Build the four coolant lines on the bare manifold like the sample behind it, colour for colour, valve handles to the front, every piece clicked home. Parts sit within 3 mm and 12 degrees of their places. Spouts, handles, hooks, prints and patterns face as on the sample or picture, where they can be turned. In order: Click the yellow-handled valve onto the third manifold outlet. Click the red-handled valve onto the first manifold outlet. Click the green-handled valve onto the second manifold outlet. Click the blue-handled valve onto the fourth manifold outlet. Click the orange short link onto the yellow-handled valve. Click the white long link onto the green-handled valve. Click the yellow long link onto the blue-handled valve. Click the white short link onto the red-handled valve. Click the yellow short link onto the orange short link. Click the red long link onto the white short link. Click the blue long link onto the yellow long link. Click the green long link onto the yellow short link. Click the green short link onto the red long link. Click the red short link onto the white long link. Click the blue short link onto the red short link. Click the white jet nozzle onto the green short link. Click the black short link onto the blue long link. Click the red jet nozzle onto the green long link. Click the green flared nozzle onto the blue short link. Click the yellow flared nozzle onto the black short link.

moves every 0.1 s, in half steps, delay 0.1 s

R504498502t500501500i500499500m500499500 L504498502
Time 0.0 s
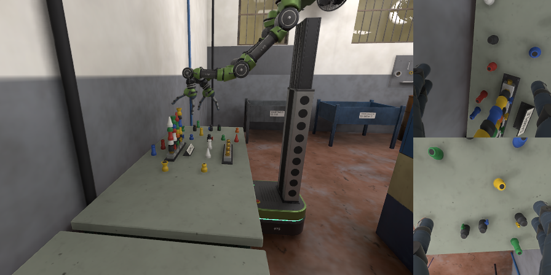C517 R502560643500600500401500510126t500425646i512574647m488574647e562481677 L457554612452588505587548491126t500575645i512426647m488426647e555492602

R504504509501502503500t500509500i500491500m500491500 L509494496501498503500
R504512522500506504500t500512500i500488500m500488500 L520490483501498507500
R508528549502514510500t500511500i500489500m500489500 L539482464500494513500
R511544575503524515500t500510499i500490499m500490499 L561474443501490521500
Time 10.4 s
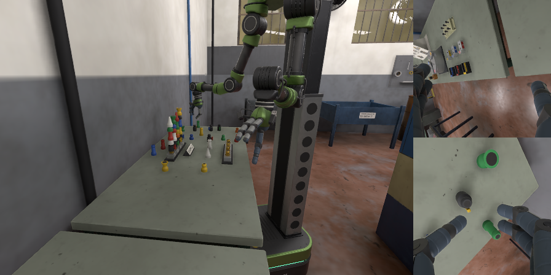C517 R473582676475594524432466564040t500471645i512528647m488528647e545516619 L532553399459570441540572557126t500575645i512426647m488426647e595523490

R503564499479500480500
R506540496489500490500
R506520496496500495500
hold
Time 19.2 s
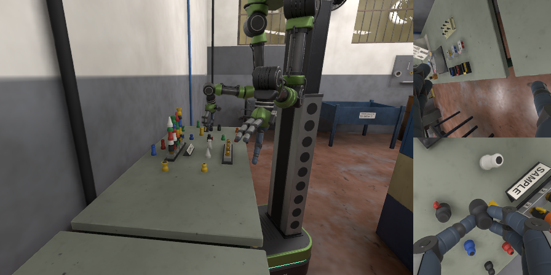C517 R500580589479594471447465423013t500485644i512515646m488515646e588521599 L532553399459570441540572557126t500575645i512426647m488426647e595523490

R544498441508420497500t500521490m500480491
R544498440507420499500
R546496441507420499500
R548498441507420499500
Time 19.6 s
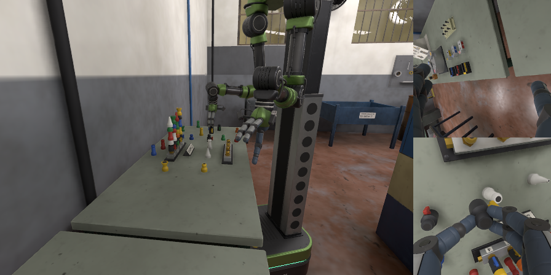C517 R508579579495595470486469406013t500485644i512515646m488515646e591520603 L532553399459570441540572557126t500575645i512426647m488426647e595523490

R549498440506420501500
R551498441505420503500
R552498441505420503500
R552500441505420503500
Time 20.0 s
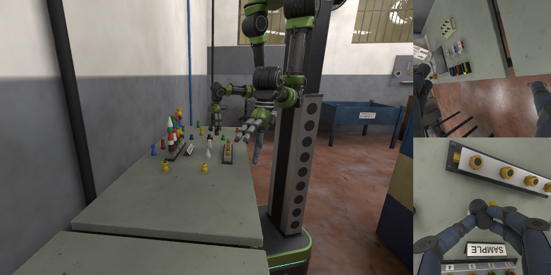C517 R516579569508596475530474408013t500485644i512515646m488515646e592519609 L532553399459570441540572557126t500575645i512426647m488426647e595523490

R555502441504420502500
R555506441503420504500
R552512446503426504500
R545518451500436504500
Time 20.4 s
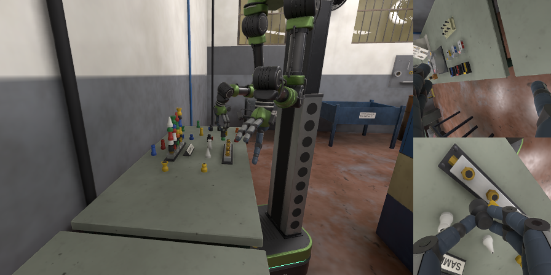C517 R525579560516597484568477430013t500485644i512515646m488515646e591519616 L532553399459570441540572557126t500575645i512426647m488426647e595523490

R533526465501452503500
R523530478499470502500
R513522488500484500500
hold
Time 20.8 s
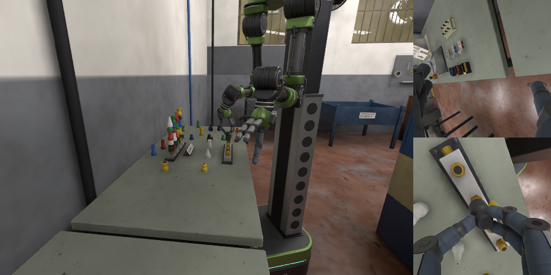C517 R531583553518598490587480454013t500485644i512515646m488515646e588519620 L532553399459570441540572557126t500575645i512426647m488426647e595523490

R503504499
hold
hold
hold
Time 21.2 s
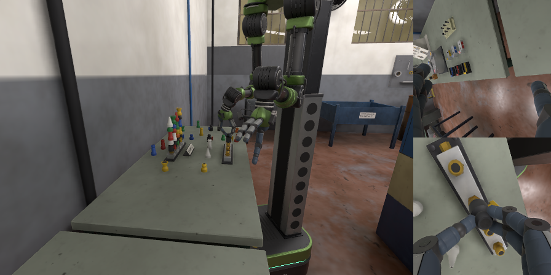C517 R532585552519598491588479457013t500485644i512515646m488515646e587519620 L532553399459570441540572557126t500575645i512426647m488426647e595523490

hold
hold
R501498503
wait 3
R501508503498502499500
R499516502498504499500
R501524503
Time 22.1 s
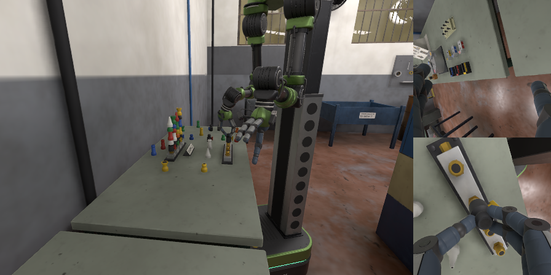C517 R531585553519598490588479457013t500485644i512515646m488515646e588519620 L532553399459570441540572557126t500575645i512426647m488426647e595523490

R502530501
R502534501
R499534502499502502500
R501534503
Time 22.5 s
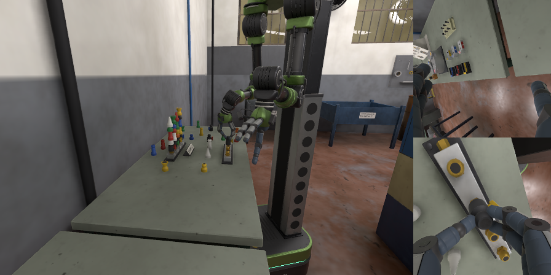C517 R531591553518598490587479455013t500485644i512515646m488515646e587519619 L532553399459570441540572557126t500575645i512426647m488426647e595523490

R504534502
R504534502t500522489i500480492m500481492
R504530502
R504518502
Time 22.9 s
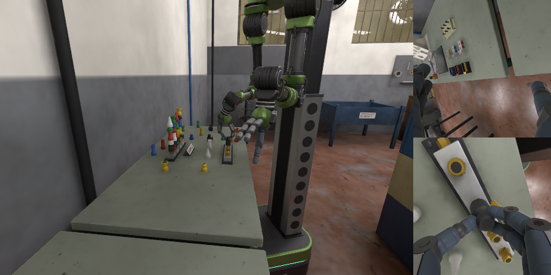C517 R531591553517598489587480455012t500486643i512516646m488515646e587519619 L532553399459570441540572557126t500575645i512426647m488426647e595522490

R504508502
R504500500
R504494500
R504494502
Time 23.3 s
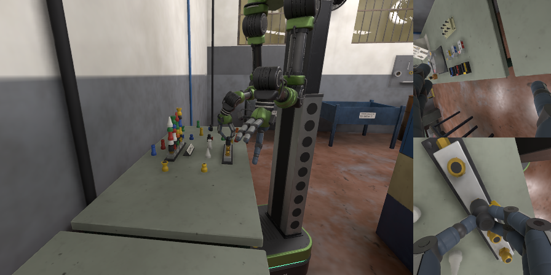C517 R531591553518598489587479455013t500486643i512516646m488515646e587519619 L532554399459570441540572557126t500575645i512426647m488426647e595523490

hold
hold
hold
Rt500512496i500490497m500491497
R503498499t500501500i500499500m500500501
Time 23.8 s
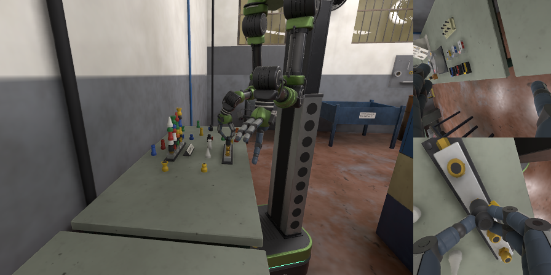C517 R531591553518598489587479455013t500485644i512515646m488515646e587519619 L532553398459570441540572557126t500575645i512426647m488426647e595523490

Rt500499500i500501500m500501500
R503500499t500497500i500503500m500503500
Rt500497499i500504499m500504499
R502498501t500492500i500509499m500510499
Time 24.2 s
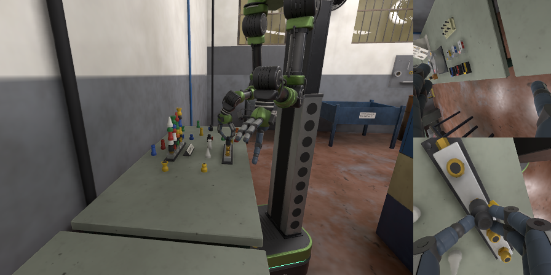C517 R531591553518598489587479455018t500482644i512517646m488517647e587519619 L532553399459570441540572557126t500575645i512426647m488426647e595523490

R502484501t500488501i500513500m500511500
R501466503500502500500t500491501i500510500m500508500
R499456506500510500500t500495501i500504501
R496456512501522498500
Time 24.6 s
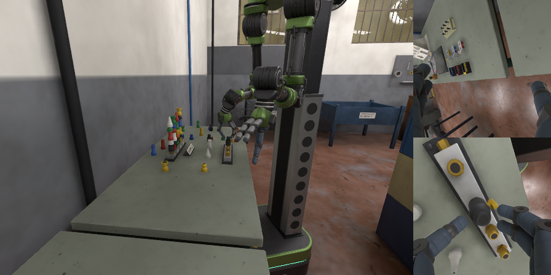C517 R531588553518598489586479454039t500472645i512529646m488527646e588519619 L532553398459570441540572557126t500575645i512426647m488426647e595523490

R493464519499540497500
R490476524499556497500
R487488529497570496500
R485498533497578496500
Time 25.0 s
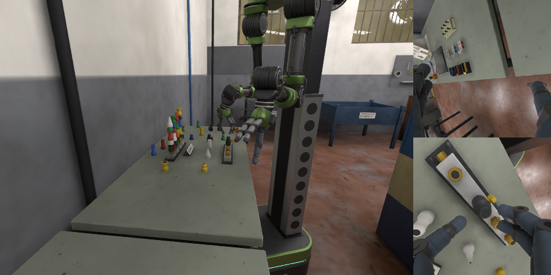C517 R530582556516597485573478436040t500471645i512528647m488528646e589518619 L532553399459570441540572557126t500575645i512426647m488426647e595523490

R484504535497582496500
R484506535496582498500
R485508533496582498500
R486508531496582498500
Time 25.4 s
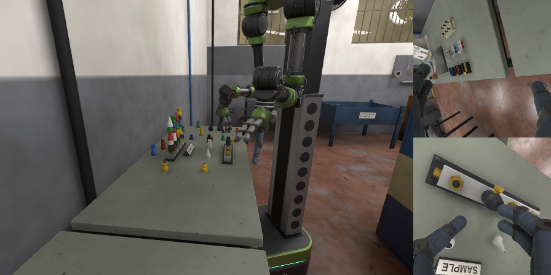C517 R527583561509597476537475411040t500471645i512528647m488528646e591518617 L532553399459570441540572557126t500575645i512426647m488426647e595523490

R486510531494584499500
R484508530496584500500
R484508530496584500500
R483508529496582500500
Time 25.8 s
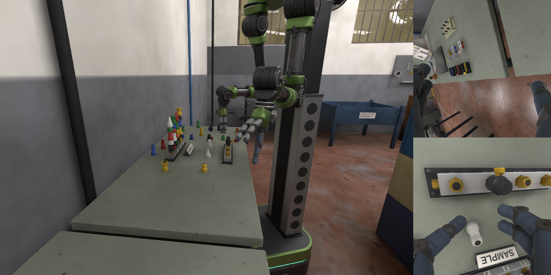C517 R524584565497596472491472405040t500471645i512528647m488528646e594518614 L532553399459570441540572557126t500575645i512426647m488426647e595523490

R483508529495582502500
R483508529496582503500
R484506528496582503500
R482506527496584503500
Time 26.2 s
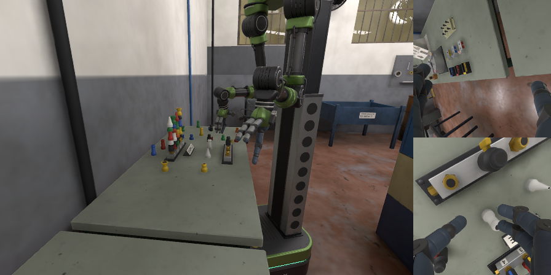C517 R520585570483595474449469420040t500471645i512528647m488528646e596518611 L532553399459570441540572557126t500575645i512426647m488426647e595523490

R480504526496584503500
R479504528499584502500
R476502528500582500500
R476502528500582500500
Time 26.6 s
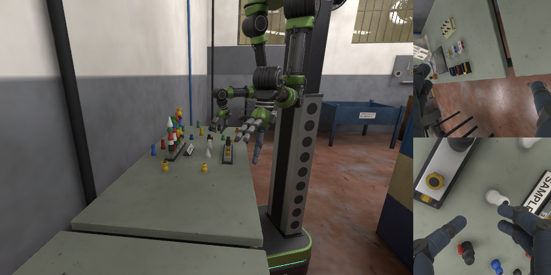C517 R516586574471594484419467452040t500471645i512528647m488528646e597518609 L532553399459570441540572557126t500575645i512426647m488426647e595523490

R476502530500582500500
R477502531501584498500
R476500533500584496500
R476500533500584496500
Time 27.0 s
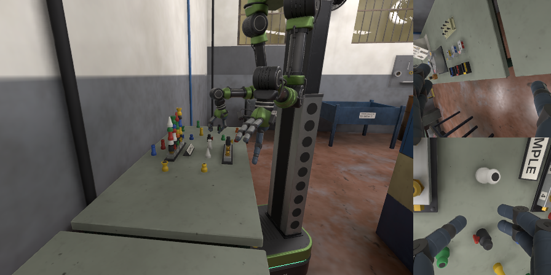C517 R512587579468595498406468495040t500471645i512528647m488528646e596519606 L532553399459570441540572557126t500575645i512426647m488426647e595523490

R475498535498582495500
R476500537498582495500
R477500540496582494500
R478500543495584493500
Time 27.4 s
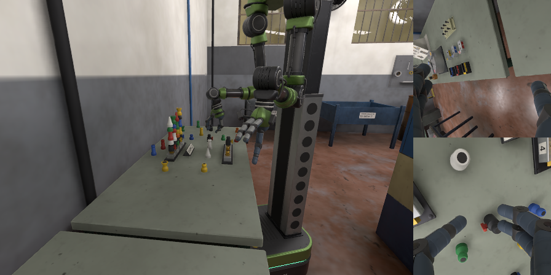C517 R508587585473596512412471539040t500471645i512528647m488528646e592520602 L532553399459570441540572557126t500575645i512426647m488426647e595523490

R482500545493584492500
R484500548493582492500
R487502552492582494500
R491508554493580496500
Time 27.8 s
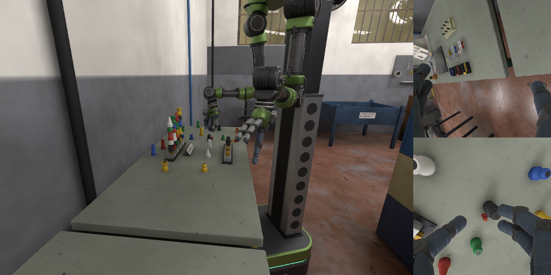C517 R505587593485597518439476576040t500471645i512528647m488528646e589521598 L532553399459570441540572557126t500575645i512426647m488426647e595523490

R494516551492574498500
R497522546494564499500
R500528536494548499500
R502532523496532498500
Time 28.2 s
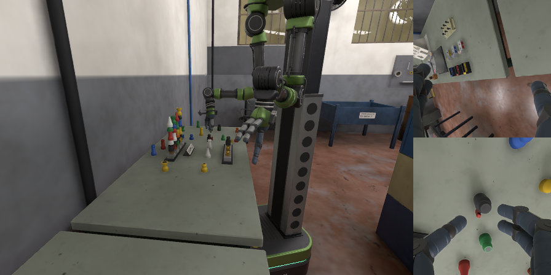C517 R504590601495598518474481595040t500471645i512528647m488528646e587521596 L532553399459570441540572557126t500575645i512426647m488426647e595523490

R501524512
R502514505
hold
hold
